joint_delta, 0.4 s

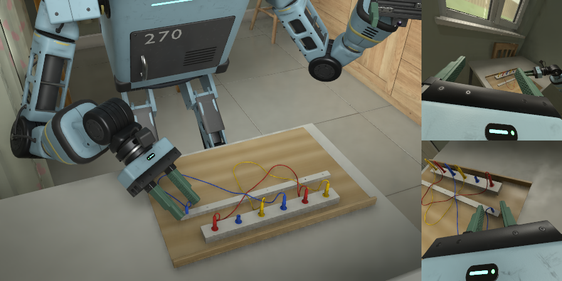R joints 46 26 -22 125 -148 70 4, 534 -137 793, 66 46 -59, 57 -82 -1, 36. L joints 35 30 46 134 -88 75 -20, 437 369 1023, 81 -59 -7, -59 -81 2, 110. Torso joints 322. Camera 1063 -271 1354, -75 26 -61, 35 94 -2

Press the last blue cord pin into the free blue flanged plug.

R500500500500500501500464
